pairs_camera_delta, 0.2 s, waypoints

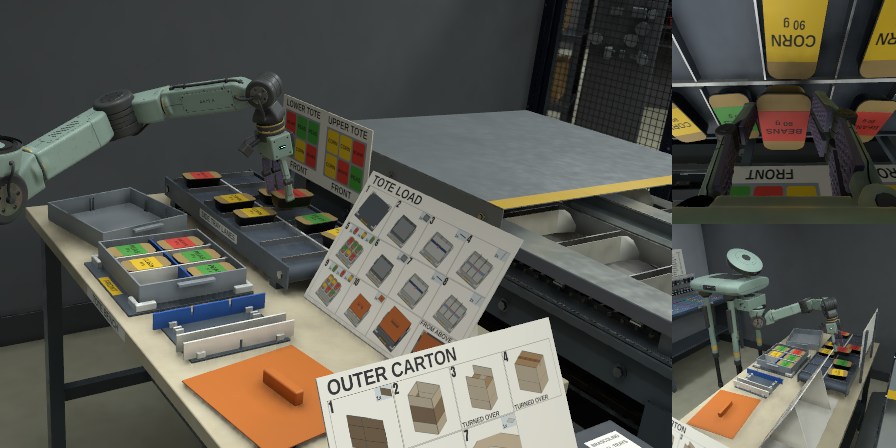R -127 -81 1904, 13 88 46, -53 -34 78, 58. Base. Camera 1549, 9 -94 -34

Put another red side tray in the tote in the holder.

position x=-30 y=+7 z=-46 rotation rx=-1.1 ry=-1.2 rz=+1.6 grip=-4 | base forward=+0 left=+0 turn_left=+0.0
